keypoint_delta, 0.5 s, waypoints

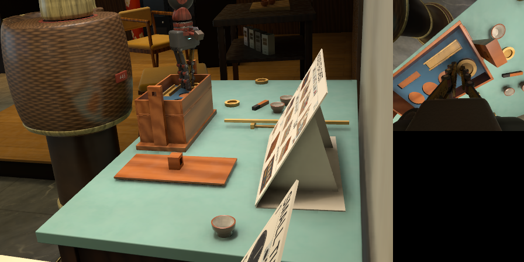R -61 394 1500, 0 100 -1, 76 1 64, 9. Base. Camera 1313, -3 35 93, 100 9 0

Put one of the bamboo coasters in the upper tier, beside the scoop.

R500504500492500493508500507 B500500500
